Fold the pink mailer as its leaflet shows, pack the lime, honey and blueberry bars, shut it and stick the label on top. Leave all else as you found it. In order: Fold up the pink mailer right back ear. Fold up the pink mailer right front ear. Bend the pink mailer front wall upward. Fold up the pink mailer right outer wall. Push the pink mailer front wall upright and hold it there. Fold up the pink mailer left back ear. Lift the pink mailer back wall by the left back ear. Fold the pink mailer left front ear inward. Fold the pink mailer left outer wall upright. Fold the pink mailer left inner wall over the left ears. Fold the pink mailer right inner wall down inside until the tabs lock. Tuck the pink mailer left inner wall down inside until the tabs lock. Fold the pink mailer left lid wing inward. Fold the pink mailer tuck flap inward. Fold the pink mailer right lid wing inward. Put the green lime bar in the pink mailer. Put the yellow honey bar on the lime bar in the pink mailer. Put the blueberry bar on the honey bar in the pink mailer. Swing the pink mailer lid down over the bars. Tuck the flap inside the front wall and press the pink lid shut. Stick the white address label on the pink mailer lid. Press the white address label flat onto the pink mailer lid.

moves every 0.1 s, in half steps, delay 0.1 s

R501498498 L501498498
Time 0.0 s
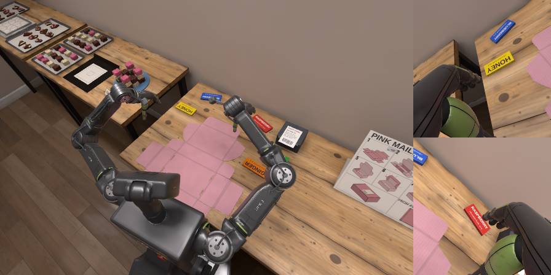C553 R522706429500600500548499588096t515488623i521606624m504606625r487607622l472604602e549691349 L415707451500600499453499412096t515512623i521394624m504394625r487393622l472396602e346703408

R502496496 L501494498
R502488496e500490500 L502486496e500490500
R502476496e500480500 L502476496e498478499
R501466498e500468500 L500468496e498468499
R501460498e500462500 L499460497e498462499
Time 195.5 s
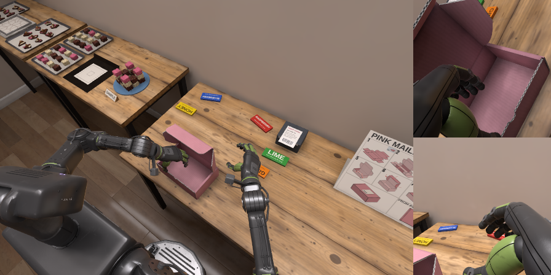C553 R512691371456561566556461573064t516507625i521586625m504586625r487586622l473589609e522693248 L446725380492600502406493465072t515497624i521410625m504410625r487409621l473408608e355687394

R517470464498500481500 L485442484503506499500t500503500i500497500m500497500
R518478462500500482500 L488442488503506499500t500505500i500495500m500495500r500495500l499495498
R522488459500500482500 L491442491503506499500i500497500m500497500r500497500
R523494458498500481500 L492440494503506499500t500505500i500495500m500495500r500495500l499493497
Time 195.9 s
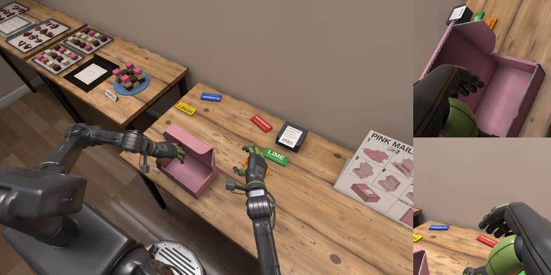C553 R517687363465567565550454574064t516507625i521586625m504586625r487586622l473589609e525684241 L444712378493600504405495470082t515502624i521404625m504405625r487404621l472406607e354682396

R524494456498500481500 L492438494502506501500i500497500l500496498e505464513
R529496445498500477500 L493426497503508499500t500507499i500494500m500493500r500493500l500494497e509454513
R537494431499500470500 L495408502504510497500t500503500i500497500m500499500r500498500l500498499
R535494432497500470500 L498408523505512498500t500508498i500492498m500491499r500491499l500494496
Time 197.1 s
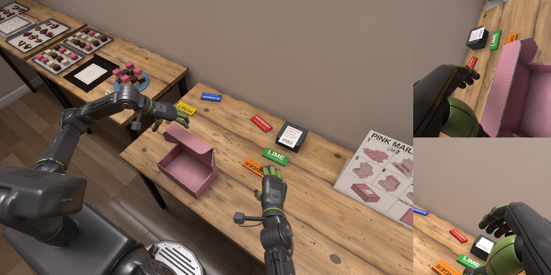C553 R531685341489577563532443576064t516507625i521586625m504586625r487586622l473589609e521646219 L449682402498599512401499488096t515520620i521386620m504387621r487386618l473392600e357665400

L510500558504506500500t500503497i500498499m500498499r500498499l499496497
L508500557504506500500t502506496i500494496m500494496r500494496l500494495
L509498555504506497500t499504498i500498499m500498499r500498498
L508498553504506497500t500506497i500495496m500494496r500494495l499491492
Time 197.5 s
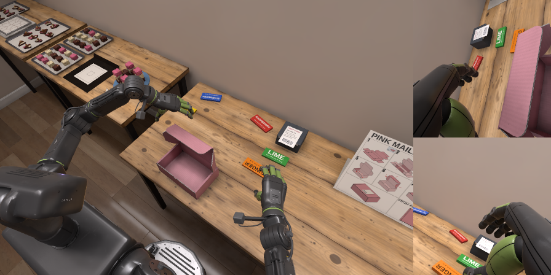C553 R531685341489577563532443576064t516507625i521586625m504586625r487586622l473589609e521646219 L451683415499599515400500493096t516525616i521382617m504382618r487381615l473389597e359665400

L507498554503506499500t499503498i500498499m500498499r500498499l499496497
L508498557503506499500t500505496i500494495m500494495r500493495l498493493
L509498560504508497500t500504496l499495495
L504498546504506497500
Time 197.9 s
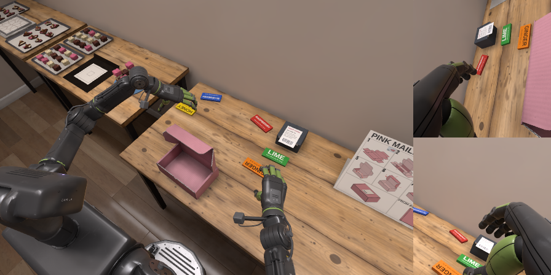C553 R531685341489577563532443576064t516507625i521586625m504586625r487586622l473589609e521646219 L454683428501599517400501498096t515530612i522377613m504377614r487376611l472382592e364665400

L501498521t500501499
R496498498
hold
hold
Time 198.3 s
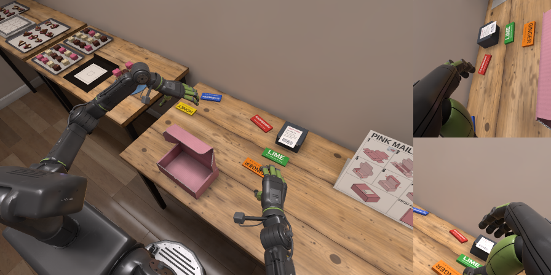C553 R531685341489577563532443576064t516507625i521586625m504586625r487586622l473589609e521646219 L455683433502598518400502500096t515532611i522375611m504374612r487373608l471379588e366664400

hold
L496498500
R492496498 L494498499
R491496496
L495496497
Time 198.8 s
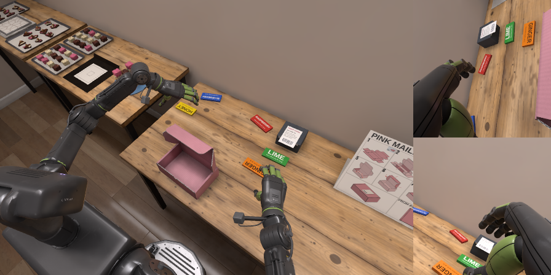C553 R530685341489577563532443576064t516507625i521586625m504586625r487586622l473589609e521646219 L454683433502598518400502500096t515532611i522375611m504374612r487373608l471379588e366664400

R495498497
hold
hold
B502500497
B506500487
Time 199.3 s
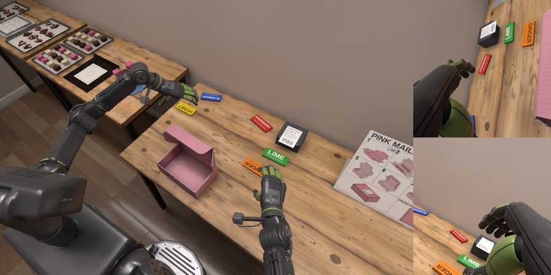C553 R530685341489577563532443576064t516507625i521586625m504586625r487586622l473589609e521646219 L454682432502598518400502500096t515532611i522375611m504374612r487373608l471379588e366664400

B513499474
B520499461
B526498450
B531498440
